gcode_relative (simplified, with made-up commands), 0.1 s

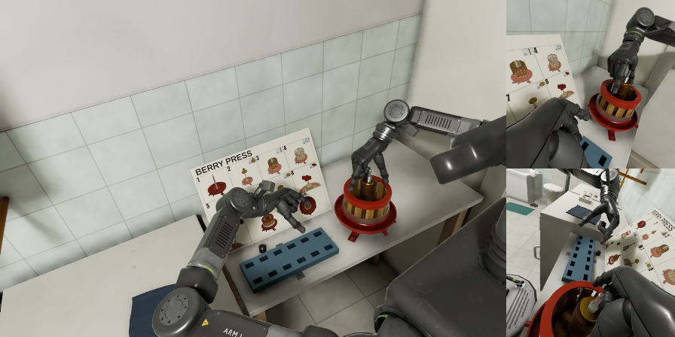R 441 -267 164, -29 13 -95, 34 94 3, 67, tips 16 -9 124, 15 103 125, 6 44 74, -10 42 64, -22 39 59. L 457 -32 172, -55 -50 -67, -67 74 0, 59, tips 15 3 124, 15 -97 126, 7 -44 74, -10 -40 66, -21 -39 60. Base. Camera -66 386 883, 69 -37 -62, -54 -83 -10

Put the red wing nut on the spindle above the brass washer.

T1 G91 G1 X-0.4 Y0.0 Z0.2 A0.0 B0.0 C0.0 S71.3
T2 G91 G1 X-0.4 Y0.0 Z0.2 A0.0 B0.0 C0.0 S58.7
